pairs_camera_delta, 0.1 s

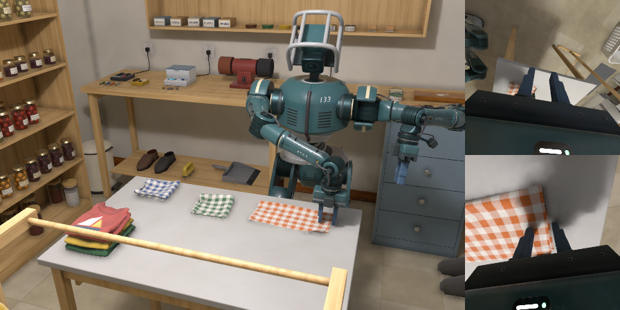R 331 228 1531, -2 91 42, 95 14 -27, 35. L 546 80 1429, -14 97 19, -13 18 -98, 29. Base. Camera 1661, -2 -91 -41

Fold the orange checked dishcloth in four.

R: position x=+0 y=+4 z=+2 | L: position x=+0 y=+0 z=+0 | base forward=+0 left=+0 turn_left=+0.0
